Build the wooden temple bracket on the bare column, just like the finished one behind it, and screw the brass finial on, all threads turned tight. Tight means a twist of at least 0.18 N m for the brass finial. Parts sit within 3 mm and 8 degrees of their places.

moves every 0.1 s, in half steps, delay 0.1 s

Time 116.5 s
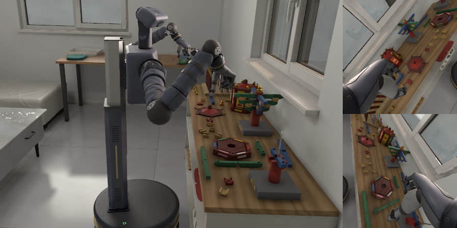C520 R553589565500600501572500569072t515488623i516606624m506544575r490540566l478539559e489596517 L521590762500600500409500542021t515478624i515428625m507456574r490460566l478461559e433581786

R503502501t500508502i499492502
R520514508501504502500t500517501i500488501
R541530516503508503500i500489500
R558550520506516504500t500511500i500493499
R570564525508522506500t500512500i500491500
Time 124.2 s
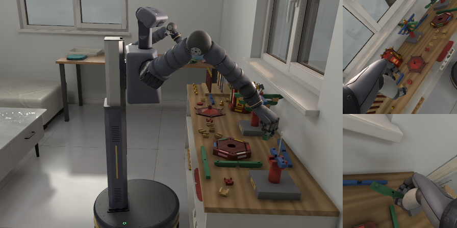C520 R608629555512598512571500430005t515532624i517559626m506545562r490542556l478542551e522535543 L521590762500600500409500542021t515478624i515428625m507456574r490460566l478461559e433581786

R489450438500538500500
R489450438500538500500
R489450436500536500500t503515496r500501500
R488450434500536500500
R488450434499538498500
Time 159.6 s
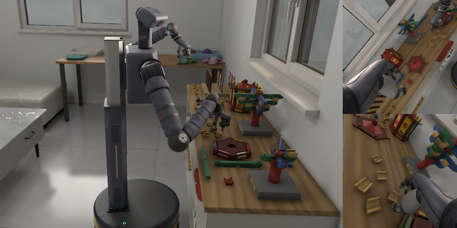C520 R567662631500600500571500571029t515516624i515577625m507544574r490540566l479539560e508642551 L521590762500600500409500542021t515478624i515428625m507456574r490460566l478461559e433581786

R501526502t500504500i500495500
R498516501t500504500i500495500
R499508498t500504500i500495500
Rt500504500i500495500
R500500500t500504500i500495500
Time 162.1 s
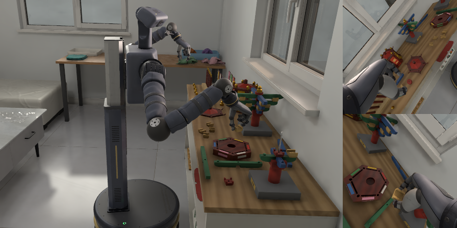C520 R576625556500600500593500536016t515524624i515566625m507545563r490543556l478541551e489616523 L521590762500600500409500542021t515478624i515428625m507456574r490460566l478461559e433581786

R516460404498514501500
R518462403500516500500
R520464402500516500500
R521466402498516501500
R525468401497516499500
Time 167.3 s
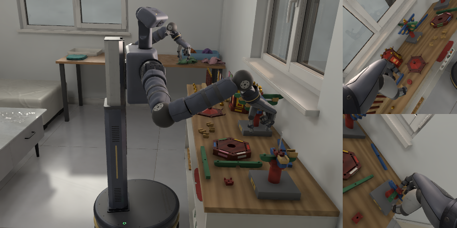C520 R583612523502600494592500538035t515512624i515581625m506544574r490540565l478539559e493603519 L521590762500600500409500542021t515478624i515428625m507456574r490460566l478461559e433581786

R468532600498474501500
R473534602498474501500
R476534603497474499500
R478534603499474498500
R478534603499476498500
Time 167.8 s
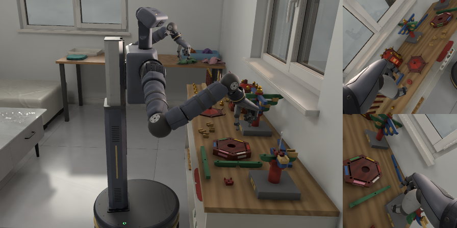C520 R576621551505600492580501559035t515512624i515581625m506544574r490540566l478539559e490612522 L521590762500600500409500542021t515478624i515428625m507456574r490460566l478461559e433581786

R480532602499476498500e498502501
R482532601499474498500
R484532601499474498500
R484532601499476498500
R484532601499476498500
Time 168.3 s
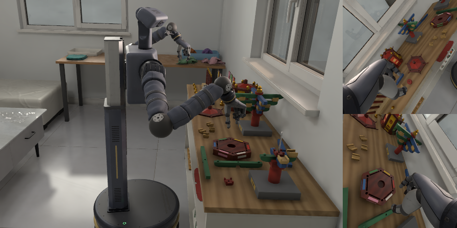C520 R571629579509599491564501576035t515512624i515581625m506544574r490540566l478539559e492610521 L521590762500600500409500542021t515478624i515428625m507456574r490460566l478461559e433581786

R486532600499476498500e539484502
R486532602501476497500e550512517
R486534602501474496500e557546536
R486534602499474496500
R488534601501476497500
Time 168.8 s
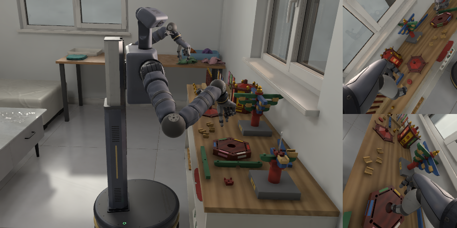C520 R567639606513599492545501590035t515512624i515581625m506544574r490540566l478539559e507616528 L521590762500600500409500542021t515478624i515428625m507456574r490460566l478461559e433581786

R486534600501476497500
R485536598499476496500
R485536598499474496500
R485538598501474496500
R486540596501476497500
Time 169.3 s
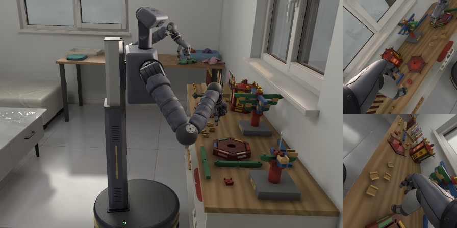C520 R563649634517598495522501598035t515512624i515581625m506544574r490540566l478539559e520632547 L521590762500600500409500542021t515478624i515428625m507456574r490460566l478461559e433581786

R487542587501478497500
R490540569501484497500
R491536549501490497500
R496522525
R498508507500498500500
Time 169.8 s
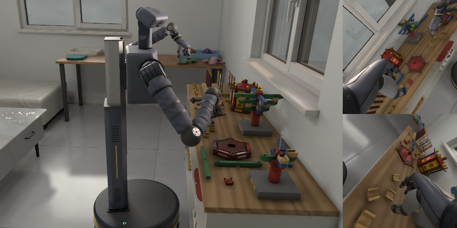C520 R560658651520598498509500600035t515512624i515581625m506544574r490540566l478539559e523639560 L521590762500600500409500542021t515478624i515428625m507456574r490460566l478461559e433581786

hold
hold
hold
R500516500t500505500i500495500
R499532503502498499500
R499536503t500505500i500495500
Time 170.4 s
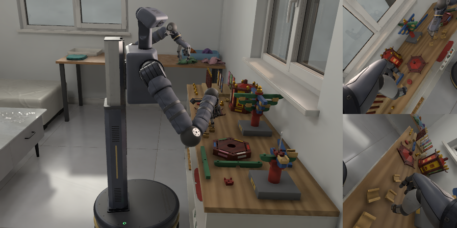C520 R560661651520598498508500600032t515514624i515578625m506544574r490540566l478539559e522640559 L521590762500600500409500542021t515478624i515428625m507456574r490460566l478461559e433581786

R500534500t500504500i500495500
R500526500t500504500i500495500
R498518501t500504500i500495500
Rt500504500i500495500
R500502500t500504500i500495500
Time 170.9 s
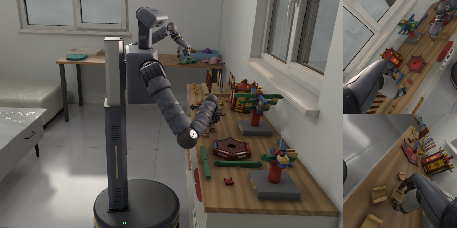C520 R560668651520598499508500600022t515521625i515571625m506544574r490540566l478539559e519641559 L521590762500600500409500542021t515478624i515428625m507456574r490460566l478461559e433581786

Rt500505500i500495500
Rt500505500i500495500
Rt500502499i501497499
R501496496t500506498i501493498m500500499r500500499l500500499e497502503
R505476484500504500500t500511497i501489497m500500497r500500497l501500497
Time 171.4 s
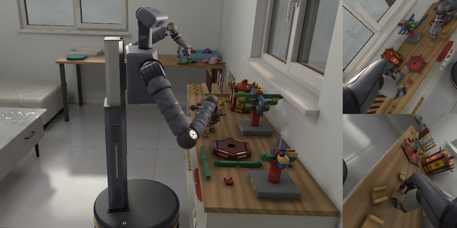C520 R560668651520598499508500600017t515523625i515567626m506544574r490540566l478539559e519642559 L521590762500600500409500542021t515478624i515428625m507456574r490460566l478461559e433581786

R512456466500510500500i501489497
R522450440500520500500t501511498m500500497r500500497l501501497
R528450421500530500500m500500497r500500497
R531454411500534500500m500500497r500500497l500500498
R534458408498534501500m500500497r500500497l500500498
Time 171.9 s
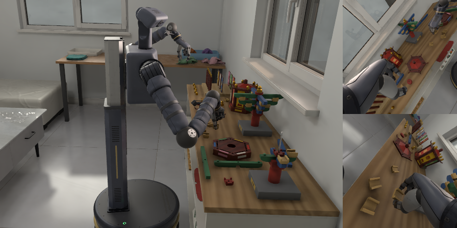C520 R565656637519598496525499597016t515524624i515566625m506544569r490540561l479540555e517634547 L521590762500600500409500542021t515478624i515428625m507456574r490460566l478461559e433581786

R533462406498534501500
R533466406500534500500m500500497r500501497l500501498
R533468406500534500500
R535468406500534500500m500500497l500501498e471458457
R535468404500534500500m500501498r499501499e470460462
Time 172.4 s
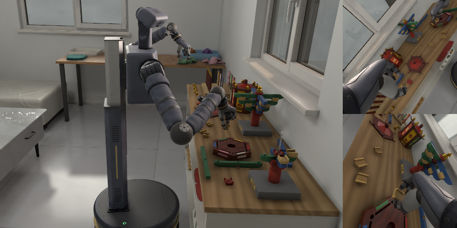C520 R575646610517598490555500583016t515524624i515566625m506544565r490541557l479541552e509622533 L521590762500600500409500542021t515478624i515428625m507456574r490460566l478461559e433581786

R535470404498534501500
R535472404498534501500
R535472404500534500500m500500499r500501499
R535472404499534498500
R535472404497534499500
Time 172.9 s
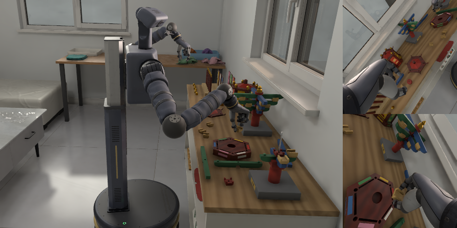C520 R584638584512598485579500561016t515524624i515566625m506545563r490542556l478541551e502610524 L521590762500600500409500542021t515478624i515428625m507456574r490460566l478461559e433581786

R535472404498534501500
R537472403500534500500
R537474403500534500500
R535474404498534501500
R534476402497534499500
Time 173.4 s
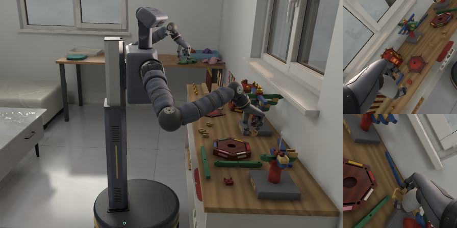C520 R594631557506598482594500533016t515524624i515566625m506545562r490542556l478541551e500603521 L521590762500600500409500542021t515478624i515428625m507456574r490460566l478461559e433581786

R536478401499534498500
R535480406500532500500
R533486411498530501500
R526496428497524499500
R520506447499514498500
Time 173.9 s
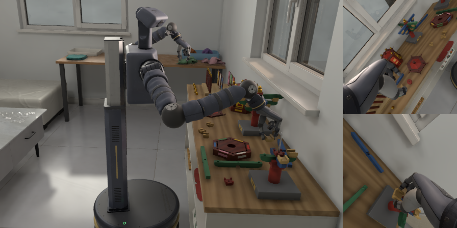C520 R603626531500598481600500503016t515524624i515566625m506545562r490542556l478541551e504601521 L521590762500600500409500542021t515478624i515428625m507456574r490460566l478461559e433581786

R509506471500506500500
hold
R500500500
hold
hold
